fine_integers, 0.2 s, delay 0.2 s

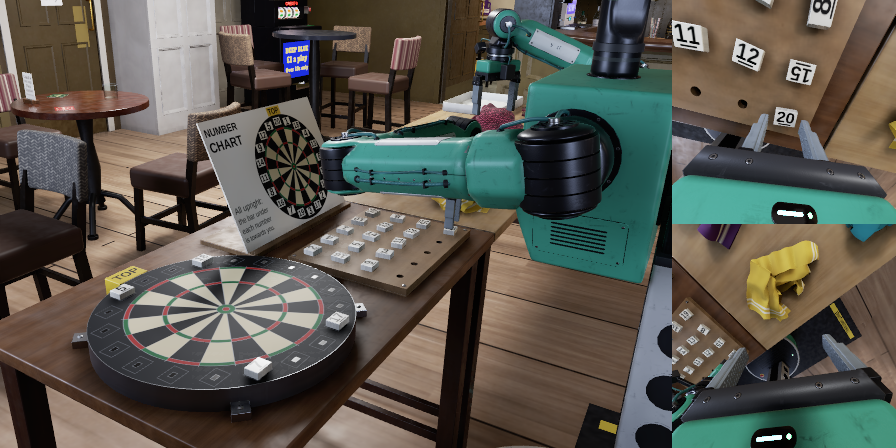R 393 -481 258, -1 0 -100, -48 -88 0, 110. L 384 -214 34, 0 0 -100, 11 -99 0, 46. Base. Camera -64 1085 545, 47 -80 -37, -86 -52 2
39340,-48107,25757,-30430,7763,98,11000,38428,-21357,3381,-31363,-1764,-38,4597,0,0,0

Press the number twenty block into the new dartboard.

39368,-48113,25749,-30438,7765,97,11000,38600,-21366,1805,-31357,-1756,-60,4596,6,14,-1
